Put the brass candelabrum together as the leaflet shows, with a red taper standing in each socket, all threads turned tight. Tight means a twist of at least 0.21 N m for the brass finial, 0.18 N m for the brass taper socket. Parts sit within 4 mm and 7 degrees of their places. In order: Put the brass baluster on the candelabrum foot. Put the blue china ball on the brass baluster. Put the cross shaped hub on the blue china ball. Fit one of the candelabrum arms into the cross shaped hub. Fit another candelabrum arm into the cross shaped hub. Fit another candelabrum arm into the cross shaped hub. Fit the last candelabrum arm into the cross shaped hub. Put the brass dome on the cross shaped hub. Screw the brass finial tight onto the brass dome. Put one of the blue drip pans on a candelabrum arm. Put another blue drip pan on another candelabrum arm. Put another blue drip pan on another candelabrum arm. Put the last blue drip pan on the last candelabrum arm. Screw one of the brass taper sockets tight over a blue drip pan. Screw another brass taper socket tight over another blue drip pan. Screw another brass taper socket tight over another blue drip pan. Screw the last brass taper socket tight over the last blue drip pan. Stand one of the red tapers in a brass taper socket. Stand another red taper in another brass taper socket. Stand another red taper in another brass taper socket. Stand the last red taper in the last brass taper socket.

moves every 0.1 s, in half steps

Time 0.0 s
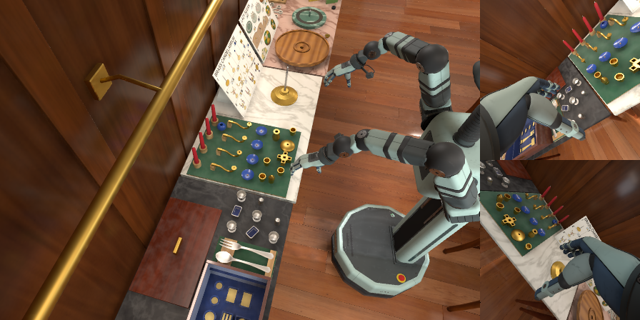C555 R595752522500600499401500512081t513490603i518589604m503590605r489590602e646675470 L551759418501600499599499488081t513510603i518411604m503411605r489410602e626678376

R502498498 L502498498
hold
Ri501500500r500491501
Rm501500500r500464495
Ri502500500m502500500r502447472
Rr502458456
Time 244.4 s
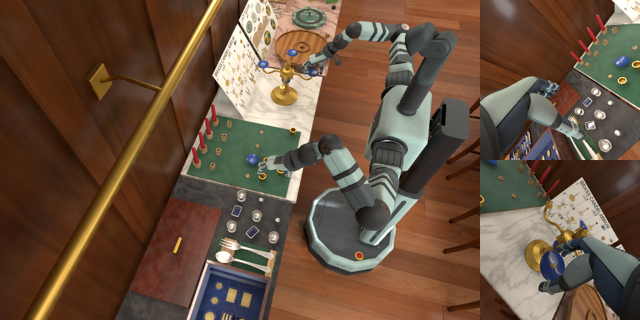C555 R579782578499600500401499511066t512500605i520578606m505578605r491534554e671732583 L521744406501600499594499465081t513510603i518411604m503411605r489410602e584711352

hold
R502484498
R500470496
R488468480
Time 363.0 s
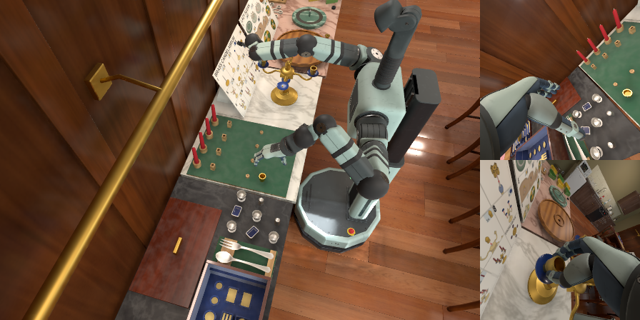C555 R517778595502600501570499571022t512521604i521556605m504557605r492536547e560718547 L518744418501600499598499483081t513510603i518411604m503411605r489410602e590711376

R502498498498584500500e482572524
R504498500500590498500
R506500502500576498500e501540568
R506498504498558500500
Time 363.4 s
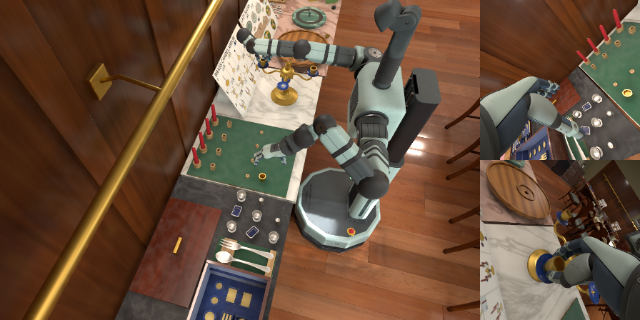C555 R517778594503600500598497520022t511521604i521556605m505557605r492536547e558731555 L518744418501600500598499483081t513510603i518411604m503411605r489410602e590711376

R508496502498534502500
hold
hold
R504498502
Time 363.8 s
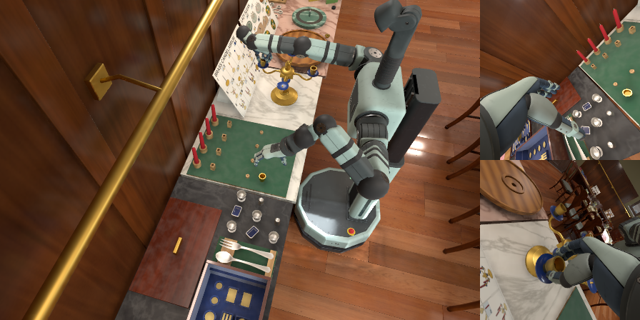C555 R517778594502600500599498510023t512521604i521556605m505557605r492536547e559730559 L518745418501600500598499483081t513510603i518411604m503411605r489410602e590712376

hold
hold
Rt503517496i498491498m500491497e502492504
R504498502500498500500t501506499i499497499m500497499
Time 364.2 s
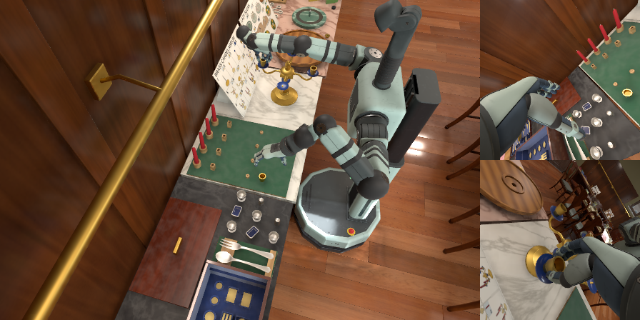C555 R517778594502600500599498510023t512521604i521556605m504557605r492536547e559729559 L518744418501600500598499483081t513510603i518411604m503411605r489410602e590712376

Rt500499500i500501500m500501500
R504500500
Ri500501500
Rt500499500m500501500
R506498502500494500500t500497500i500503500m500503500
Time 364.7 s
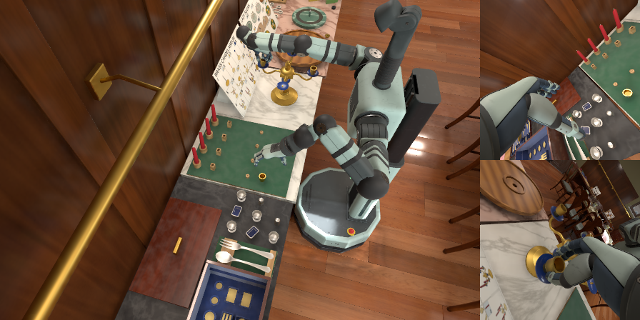C555 R517778594502600500599498511027t511519604i521558605m504559605r492536547e559728559 L518744418501600500598499483081t513510603i518411604m503411605r489410602e590712376

R506498500500482502500t501494500i500507500m500507500r500499502
R504498500500448502500t501493500i500509500m500508500r500499504e506444452
R504498498500414502500t501495500i499506500m501505500r500499504
R506496496500396502500r500499505
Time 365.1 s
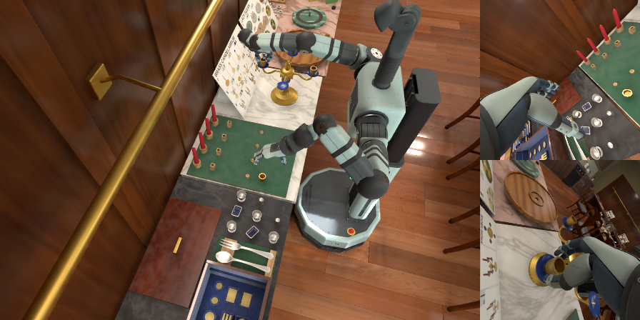C555 R517778594501600500588499547042t512512604i521566606m505567606r492535551e561716549 L518744418501600499598499483081t513510603i518411604m503411605r489410602e590711376

R506496498502388502500r500499504
R504496502502388502500r500499503
R504498502500390500500r500500502e548430466
R502500502498388500500e552428508
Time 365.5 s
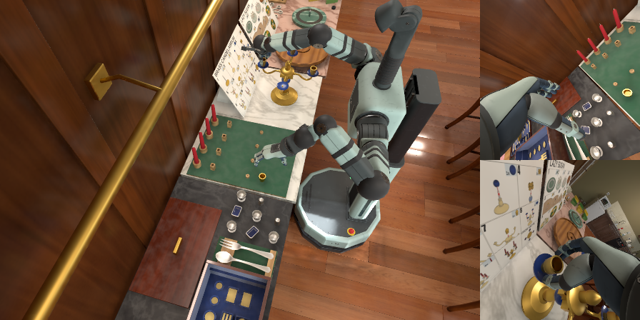C555 R518778594501600500524500597043t512511604i520567606m505567606r492534555e571698537 L518745418501600500598499483081t513510603i518411604m503411605r489410602e590711376

R502498502500388500500e552432528
R502496502502388502500
R500498502500388502500t500501500
R500500500500390500500
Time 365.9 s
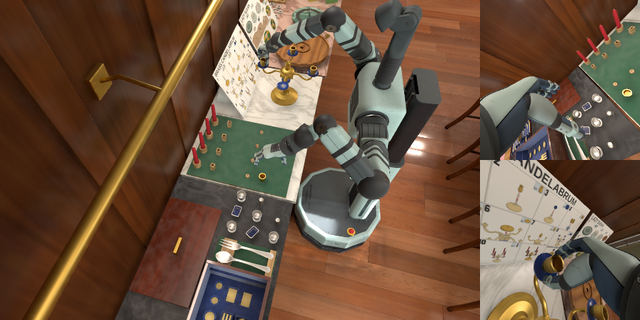C555 R518777594501600500443501582043t512512604i520567606m505567606r492534555e581685544 L518744418501600500598499483081t513510603i518411604m503411605r489410602e590711376

R500500502500390500500
R502498504498388500500
R502498506498388502500
R502498504500388502500
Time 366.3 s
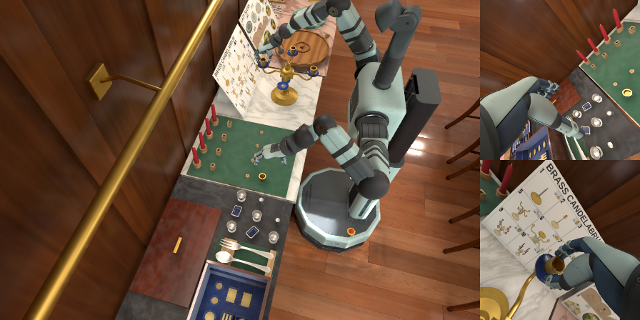C555 R518777593500600499401501513042t513512604i520567606m505567606r492534555e587683564 L518744418501600500598499483081t513510603i518411604m503411605r489410602e590711376

R502500504500388500500
R502500504500388500500
R502502504500390500500
R502502502500400498500
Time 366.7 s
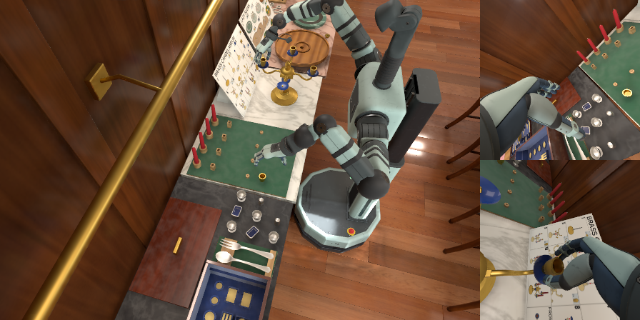C555 R517777593500600500424500435042t513512604i520567606m505567606r492534555e585695584 L518744418501600500598499483081t513510603i518411604m503411605r489410602e590711376

R504500502500410498500
R504500502500418500500
R504502504500428500500e486606546
R506500506500442500500
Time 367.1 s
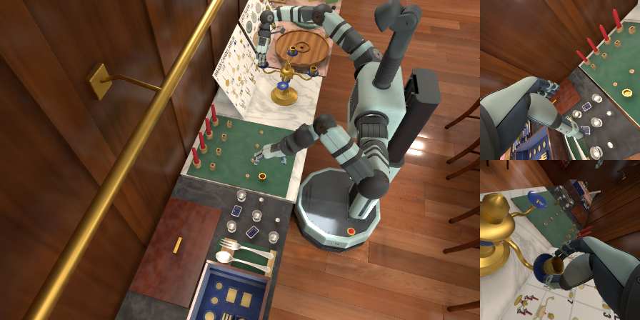C555 R517777593500600500478500402042t513512604i520567606m505567606r492534555e581717596 L518744418501600499598499483081t513510603i518411604m503411605r489410602e590712376

R506496500500468500500
R506496498500490500500
hold
hold
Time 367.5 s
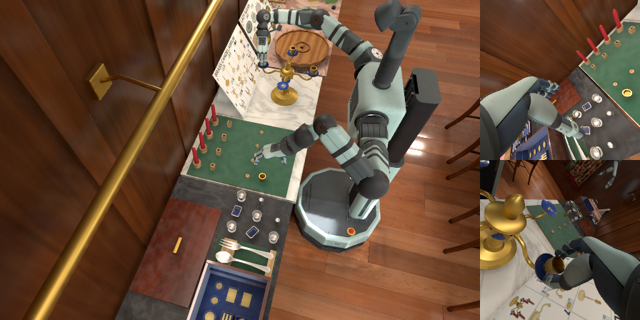C555 R518777594500600500493500400042t513512604i520567606m505567606r492534555e581722597 L518744418501600500598499483081t513510603i518411604m503411605r489410602e590712376

R502500498
hold
hold
hold
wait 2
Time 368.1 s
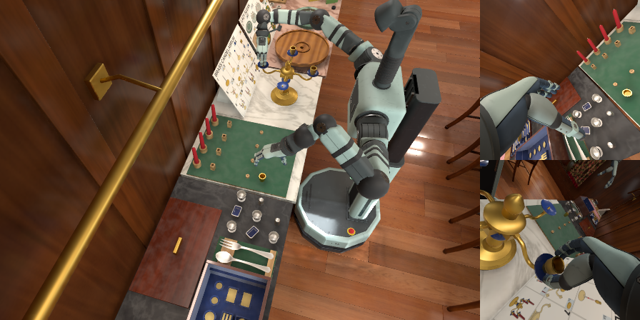C555 R517777594500600500492500400042t513512604i520567606m505567606r492534555e581722597 L518744418501600499598499483081t513510603i518411604m503411605r489410602e590711376

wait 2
R502500496t500503500i500496500m500496500
R502500496500502498500t500505500i500495500m500494500
Ri500495500
R502500498t500504500i500494500m500494500
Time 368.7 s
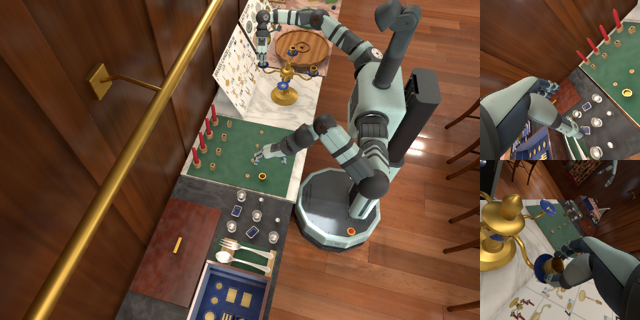C555 R517777593501600500492500400034t513516604i520562606m505562606r492534555e580722597 L518744418501600499598499483081t513510603i518411604m503411605r489410602e590711376

Rt500504500i500494500m500494500
Rt500504500i500494500m500494500
Rt500499500i500494500m500494500
R504498500500504502500t500504499i500497499m500497499
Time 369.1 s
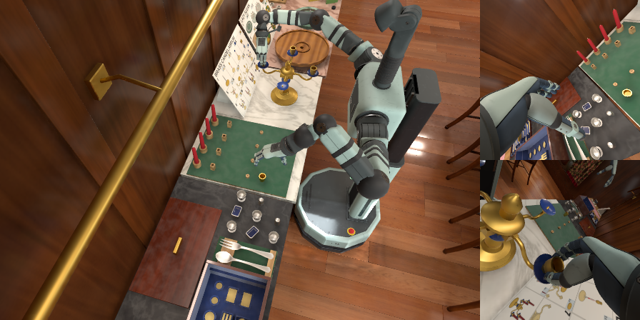C555 R517777593501600500492500400027t513517605i520557606m505556606r492534555e580722597 L518744418501600499598499483081t513510603i518411604m503411605r489410602e590711376

R504498500500526502500t501514497i499494498m500494497r500500498
R502500498500550500500t502523494i498491497m499491496e514432482
R502498496500570500500t502524493i498490497m499490495r500500497
R504496498500584500500t503524493i499489497m499489496
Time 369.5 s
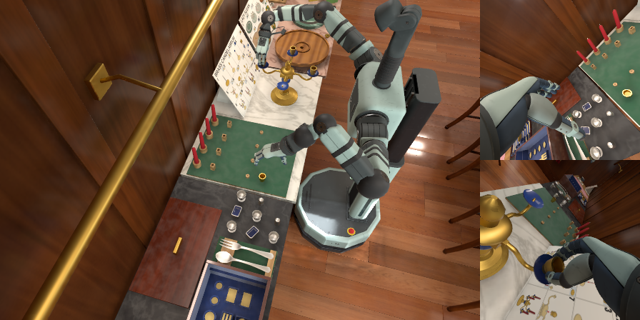C555 R517777593501600500459500409024t512519604i520555605m505556605r492534553e583708593 L518744419501600499598499483081t513510603i518411604m503411605r489410602e590711376

R502496500500594500500r500500498
R502498500500602500500t503521494i499491497r500500498
R504498502502606502500t504523493i498490497m500488495r500500498
R504498502502606500500r500500498
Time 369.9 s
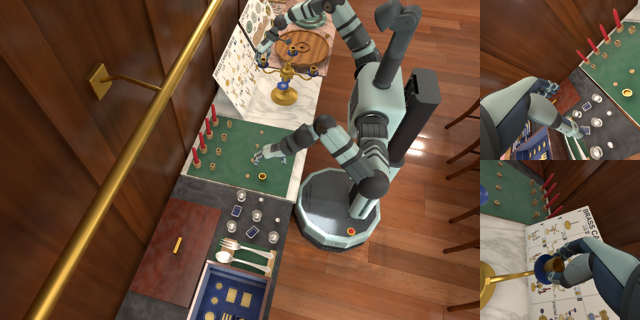C555 R517777593501600499407500462024t512520604i520555605m505556606r492534551e588689578 L518744418501600499598499483081t513510603i518411604m503411605r489410602e590711376

R504498500500606500500i498489497r500500498
R504500500500608500500r500500498
R504500500500608500500
R504500498500606500500
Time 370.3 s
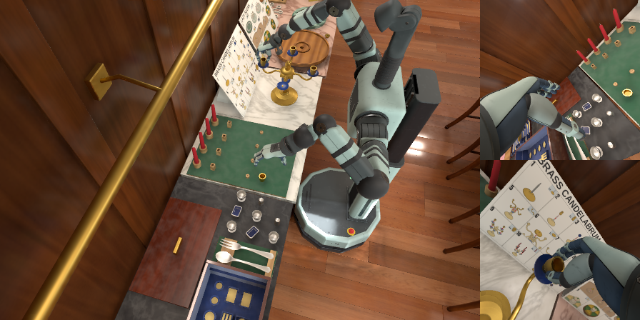C555 R517777594500600499409500541024t513520604i520556606m505557606r492534548e587682559 L518745418501600499598499483081t513510603i518411604m503411605r489410602e590711376

R504500498500606498500i498487496r500501499
R502500498500608498500
R502500498500608500500
R502500498500608500500
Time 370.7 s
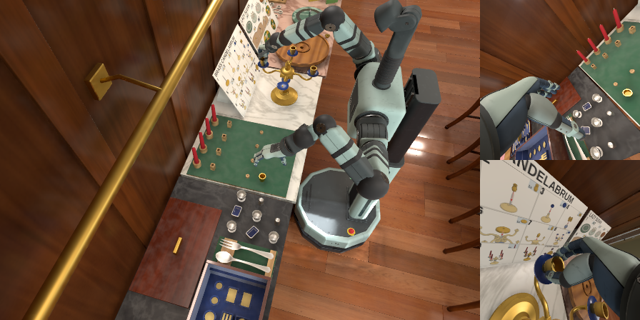C555 R518777594500600500466500594024t513520604i520556606m505556606r492535547e579687544 L518745418501600500598499483081t513510603i518411604m503411605r489410602e590711376

R502500498500608500500r499501499
R502500498500608500500t502520494i498489496m499488495
R504500498500608500500t502522493i498488496m499487495
R504500500500606500500
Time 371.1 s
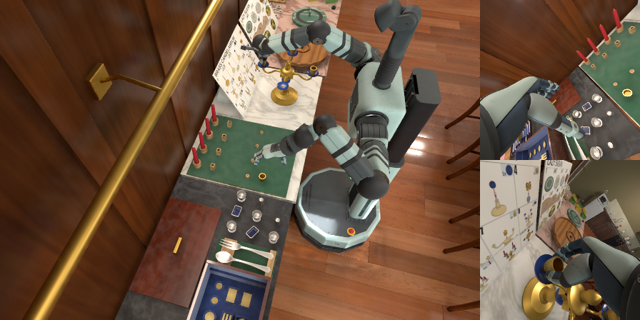C555 R517778595500600501546499589024t513520604i520556605m505556606r491536547e567702543 L518744418501600499598499483081t513510603i518411604m503411605r489410602e590711376

R504500498498606500500
R502500498498606502500m500488495e460614550
R502500498498594502500
R504498498498576500500e495558570
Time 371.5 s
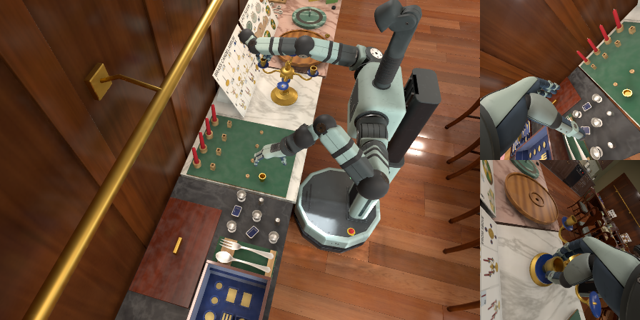C555 R517778594500600501595500531023t512520604i520556605m505556606r491536547e559724552 L518744418501600500598499483081t513510603i518411604m503411605r489410602e590711376

R504498500498550498500
R504496500
R504498500500504500500t502520494m500488495
Rt502515496i499491497m500490496
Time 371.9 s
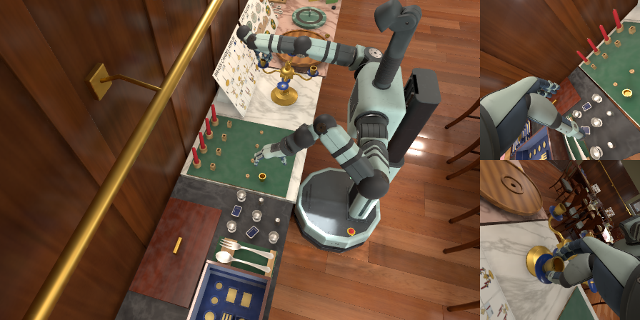C555 R518778594501600501600499509024t512520604i520556605m505556606r491536547e559729558 L518744418501600500598499483081t513510603i518411604m503411605r489410602e590712376

Rt502517495
Rt501508498i499495499m500495498
R502498500500498502500t500501500i499500500m499500500e502488500
Rt500499500i500501500e502488500
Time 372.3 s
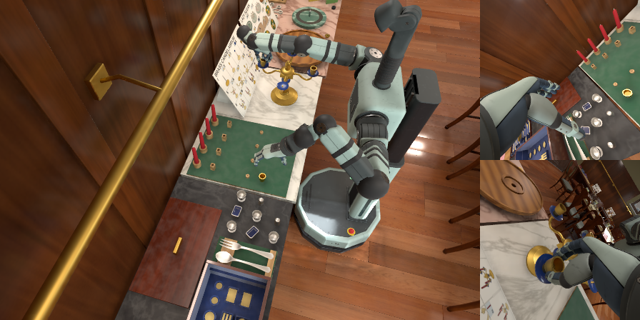C555 R517778594501600501600499510027t512519604i520557606m505558606r491536547e559727558 L518744418501600500598499483081t513510603i518411604m503411605r489410602e590712376

Rm500500499
Rt500499500i500500499m500500499
Rt500499500i500501500m500501500
R504498500498496500500t500495500i499505500m500505500r500500501
R506498500498490500500t500493500i499509500m500509500r500499504
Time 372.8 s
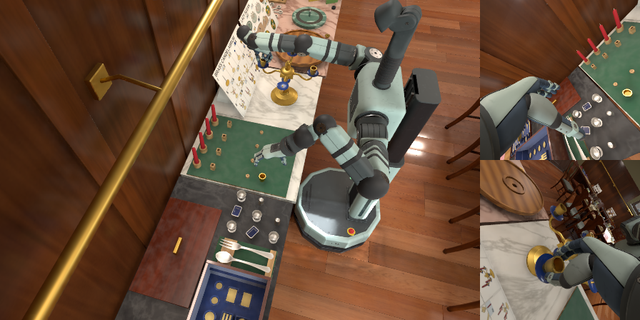C555 R517778594501600501599499511031t512517604i520560605m505560606r491536547e559726558 L518744418501600500598499483081t513510603i518411604m503411605r489410602e590712376

R506498500500460500500t500495500i500508500
R504498500500420500500i500504500m500503500r501499505
R504496498500396502500r501499505
R504496498500390500500
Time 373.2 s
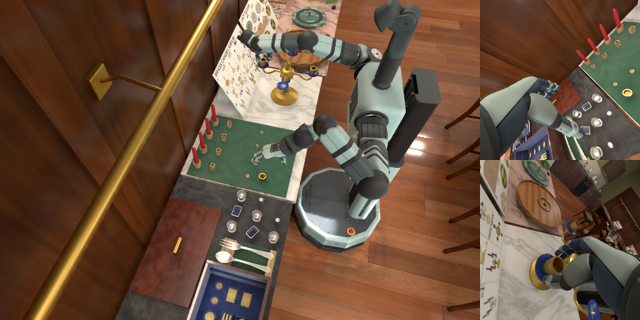C555 R517778594500600500581500558043t512512604i519567605m505567606r492534553e562713546 L518745418501600500598499483081t513510603i518411604m503411605r489410602e590712376

R504498500500388500500
R504500502500388500500r500500501
R502500502500390500500e550428488
R502500502500390500500e552432524
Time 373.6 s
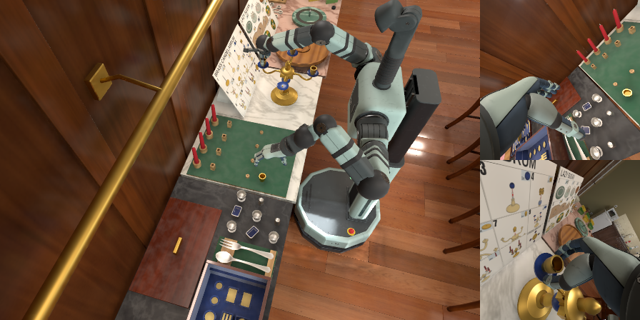C555 R518778593501600499510501599043t512512604i519567605m505567606r492534555e573695539 L518744418501600500598499483081t513510603i518411604m503411605r489410602e590711376

R502498502500388502500
R502498502500388502500
R502498502500390500500
R500498502500390500500
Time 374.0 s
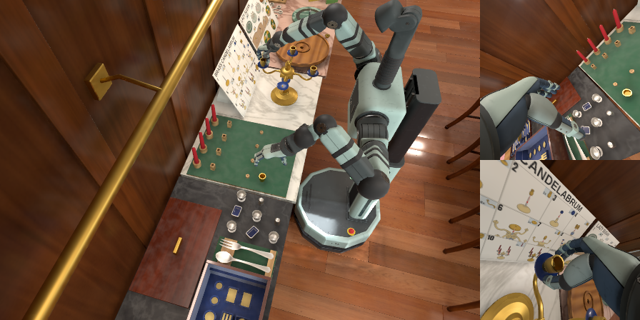C555 R518777593502600500433501574043t512512604i519567605m505567606r492534555e583684548 L518744418501600500598499483081t513510603i518411604m503411605r489410602e590711376

R500498504500388500500
R502500504498388500500
R502500504498388500500
R502500504500388502500
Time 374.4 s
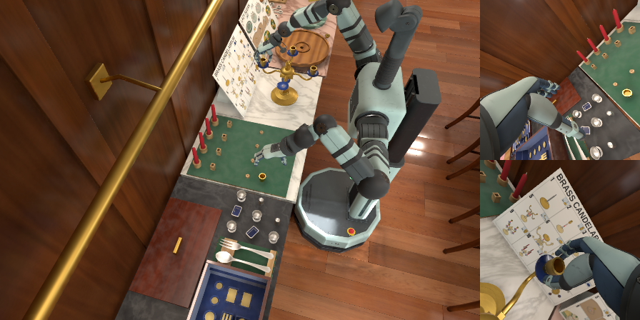C555 R517777593502600500400502499043t512512604i519567605m505567606r492534555e588684568 L518744418501600500598499483081t513510603i518411604m503411605r489410602e590712376

R502500504500388500500
R502500504500388500500
R502500502498392500500
R504500502500398498500
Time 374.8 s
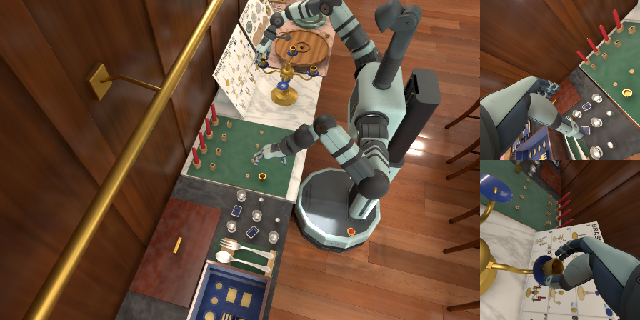C555 R517777592500600500434500425043t512512604i519567605m505567606r492534555e585698586 L518744418501600500598499483081t513510603i518411604m503411605r489410602e590712376

R504502502500406498500
R504502504500418500500e482612550
R506500508500440500500
R508496502500468500500
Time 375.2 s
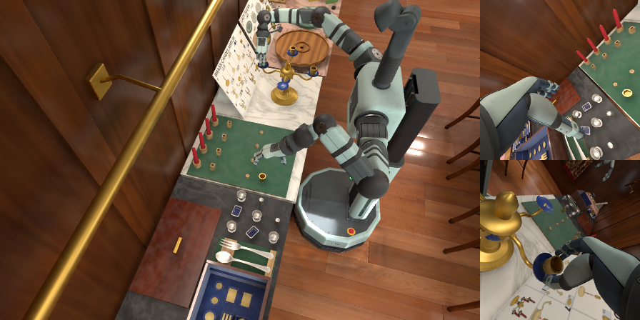C555 R517777594500600501490500401043t512512604i519567605m505567606r492534555e581720597 L518744419501600499598499483081t513510603i518411604m503411605r489410602e590712376

hold
hold
R502498496
hold
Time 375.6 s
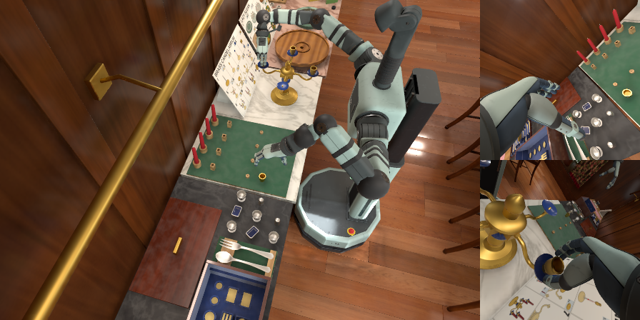C555 R517777593500600501494501400043t512512604i519567605m505567606r492534555e581721597 L518744418501600500598499483081t513510603i518411604m503411605r489410602e590712376

hold
hold
hold
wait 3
R502500500498502500500t500504500i501497500m500496500
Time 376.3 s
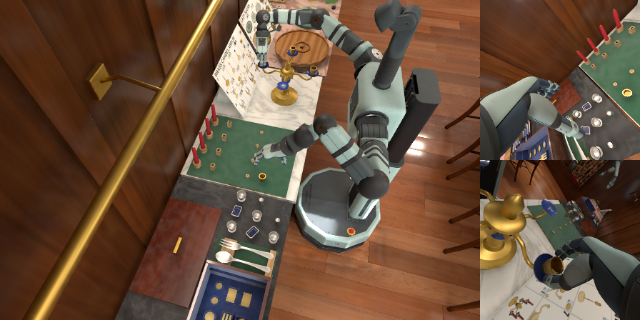C555 R517777593500600501494501400043t512512604i519567605m505567606r492534555e581721597 L518744418501600499598499483081t513510603i518411604m503411605r489410602e590712376

R502500500498502498500t500505500i501495500m500494500
Rt500505500i500495500m500494500e500498502
R504500500t500504500i500495500m500494500
Rt500504500i500494500m500494500
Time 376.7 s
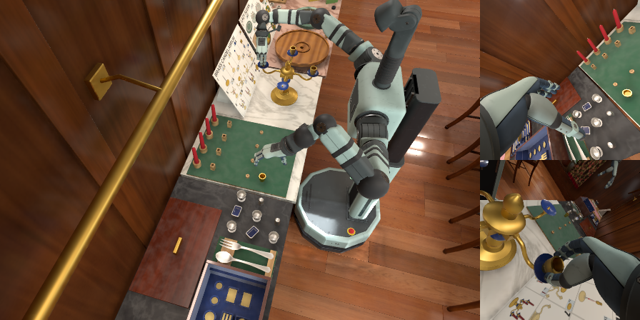C555 R517777593501600500493500400030t512517604i520561605m505559606r492534555e581721597 L518744418501600499598499483081t513510603i518411604m503411605r489410602e590711376

Rt500504500i500494500m500494500
Rt500504500i500494500m501499499
R504500500500504500500t501500500i500498500m501498499
R502500498500526500500t501509498i499496499m500494498
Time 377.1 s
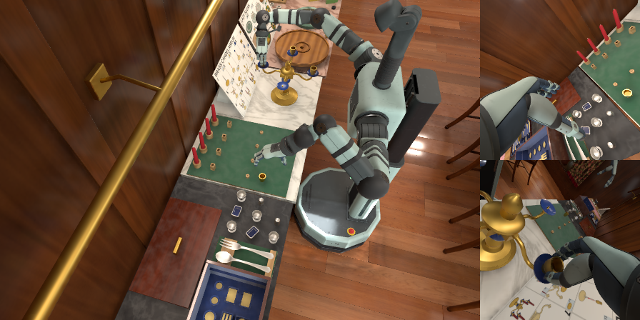C555 R517777593501600500489500401027t513518605i520557606m506557606r492534555e581720597 L518744418501600500598499483081t513510603i518411604m503411605r489410602e590712376

R502500496500552500500t501517496i499492498m499490497r500500497
R504498496500578500500e526402470
R504498498500598502500t502518496i499492498m500491497
R504498500500606502500t503519495r500500498
